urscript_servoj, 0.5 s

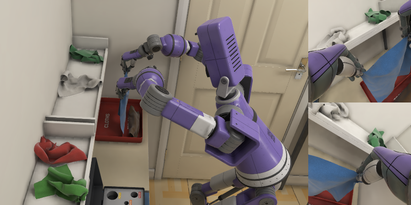R joints 114 67 -70 102 66 -66 34, 598 -310 303, 14 1 -99, 99 6 14, 0, tips 13 45 123, 21 50 126, 2 49 127, -13 46 122. L joints 145 9 -109 98 64 -59 104, 560 -126 296, 12 -25 -96, -99 4 -13, 0, tips 14 -50 123, 24 -52 126, 4 -51 126, -13 -47 122. Torso joints 375. Base. Camera 242 1267 1305, 10 -80 -59, -98 -19 9
servoj([1.9890, 1.1688, -1.2212, 1.7869, 1.1596, -1.1505, 0.5933]) # right
rq_move(255) # right
set_thumb([0.013, 0.045, 0.123]) # right
set_index([0.021, 0.050, 0.126]) # right
set_middle([0.002, 0.049, 0.127]) # right
set_ring([-0.013, 0.046, 0.122]) # right
servoj([2.5343, 0.1541, -1.9100, 1.7025, 1.1186, -1.0237, 1.8154]) # left
rq_move(255) # left
set_thumb([0.014, -0.050, 0.123]) # left
set_index([0.024, -0.052, 0.126]) # left
set_middle([0.004, -0.051, 0.126]) # left
set_ring([-0.013, -0.047, 0.122]) # left
set_torso([0.375])
set_base([0.000, 0.000, 0.0000])

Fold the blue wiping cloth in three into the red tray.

servoj([1.9780, 1.1741, -1.2230, 1.7814, 1.1228, -1.1562, 0.6422]) # right
set_thumb([0.020, 0.077, 0.106]) # right
set_index([0.019, 0.028, 0.115]) # right
set_middle([0.006, 0.037, 0.120]) # right
servoj([2.5444, 0.1134, -1.9097, 1.6683, 1.1374, -1.0528, 1.7872]) # left
set_thumb([0.018, -0.077, 0.110]) # left
set_index([0.019, -0.034, 0.118]) # left
set_middle([0.005, -0.041, 0.120]) # left
set_base([0.000, 0.000, 0.0001])
